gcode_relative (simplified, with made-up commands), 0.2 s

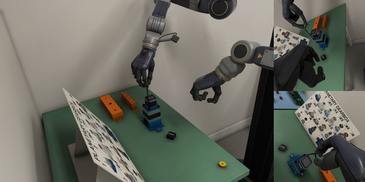R 490 -178 210, -1 0 -100, 88 48 -1, 10, tips 15 34 124, 23 59 126, 6 59 126, -10 40 66, -22 39 60. L 359 16 171, 0 0 -100, -57 82 0, 7, tips 17 -32 106, 18 -63 108, 7 -43 74, -10 -40 66, -21 -39 59. Base. Camera 845 538 607, -35 -81 -47, -90 44 -9

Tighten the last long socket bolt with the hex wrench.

T1 G91 G1 X-0.2 Y-0.7 Z0.0 A0.1 B-0.2 C12.7 S9.6
T2 G91 G1 X0.0 Y0.0 Z0.0 A0.0 B0.0 C0.0 S6.7
